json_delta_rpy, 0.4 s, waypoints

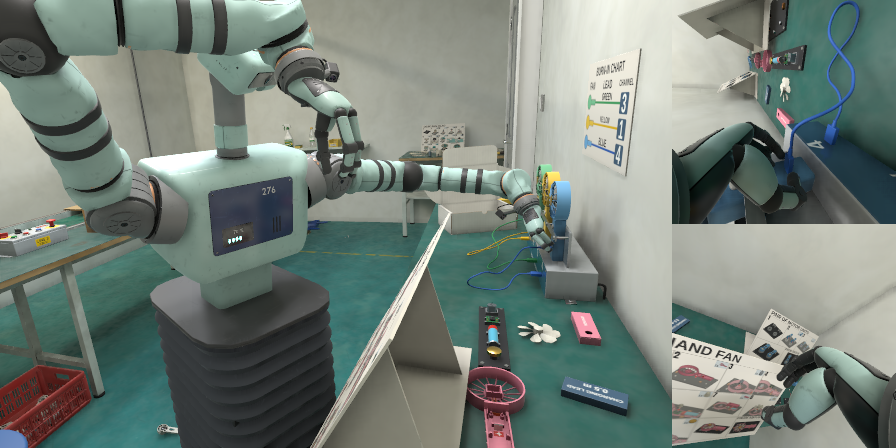R 431 -53 414, 0 0 -100, 99 -15 0, 35, tips 12 15 104, 18 63 106, 4 63 105. L 429 657 103, 54 29 -79, -43 90 4, 14, tips 16 -20 92, 15 -56 92, 6 -38 57. Base. Camera 823 -397 485, -73 63 -27, 66 74 -7

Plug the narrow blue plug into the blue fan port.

{"right": {"position": {"x": 0.4, "y": 0.2, "z": -0.4}, "rotation": {"roll": 0.6, "pitch": 0.1, "yaw": 0.0}, "thumb": {"thumb_x": 0.2, "thumb_y": -0.2, "thumb_z": -0.4}, "index": {"index_x": 0.0, "index_y": -0.4, "index_z": 0.0}}, "left": {"position": {"x": -2.3, "y": -1.5, "z": 4.6}, "rotation": {"roll": 0.0, "pitch": -0.1, "yaw": 0.7}, "thumb": {"thumb_x": -3.6, "thumb_y": 0.0, "thumb_z": -1.5}, "index": {"index_x": 0.0, "index_y": -0.6, "index_z": 0.0}, "middle": {"middle_x": -0.2, "middle_y": 1.0, "middle_z": 5.2}}, "base": {"forward": 0.4, "left": 0.1, "turn_left": 0.1}}
